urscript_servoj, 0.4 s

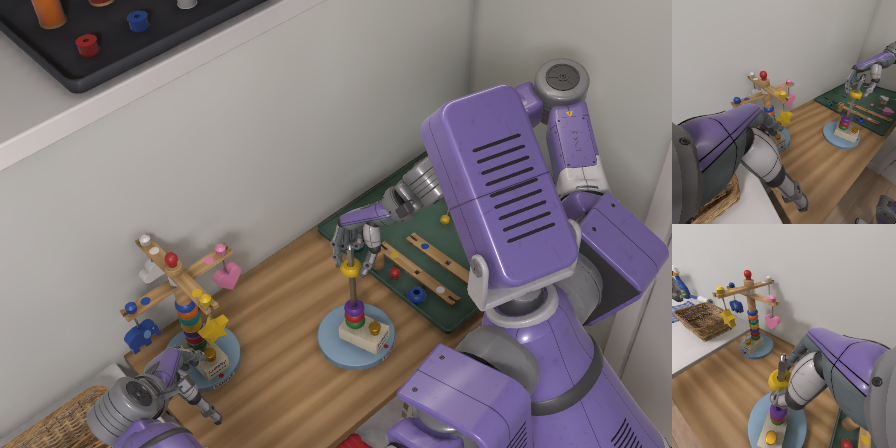R joints 140 53 -114 135 64 -44 96, 421 -36 224, -9 47 -88, 99 17 -1, 21, tips 15 22 124, 15 70 126, 7 45 63, -10 43 56. L joints 104 86 -68 98 127 -73 -9, 423 323 267, -25 -43 -87, -87 50 0, 96, tips 15 12 123, 21 -106 124, 4 -106 125, -13 -107 122. Torso joints 457. Base. Camera -219 680 1344, 47 -50 -72, -77 -63 -6
servoj([2.4351, 0.9330, -1.9883, 2.3547, 1.1218, -0.7673, 1.6732]) # right
rq_move(200) # right
set_thumb([0.015, 0.022, 0.124]) # right
set_index([0.015, 0.070, 0.126]) # right
set_middle([0.007, 0.045, 0.063]) # right
set_ring([-0.010, 0.043, 0.056]) # right
servoj([1.8108, 1.5006, -1.1901, 1.7161, 2.2197, -1.2750, -0.1563]) # left
rq_move(0) # left
set_thumb([0.015, 0.012, 0.123]) # left
set_index([0.021, -0.106, 0.124]) # left
set_middle([0.004, -0.106, 0.125]) # left
set_ring([-0.013, -0.107, 0.122]) # left
set_torso([0.457])
set_base([0.000, 0.000, 0.0000])

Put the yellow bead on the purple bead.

servoj([2.1860, 0.9252, -2.0173, 2.3462, 0.7668, -0.7473, 1.8070]) # right
rq_move(242) # right
set_thumb([0.016, 0.034, 0.122]) # right
set_index([0.016, 0.058, 0.123]) # right
set_middle([0.007, 0.044, 0.063]) # right
servoj([1.8149, 1.5015, -1.1869, 1.7169, 2.2203, -1.2790, -0.1537]) # left
set_torso([0.455])
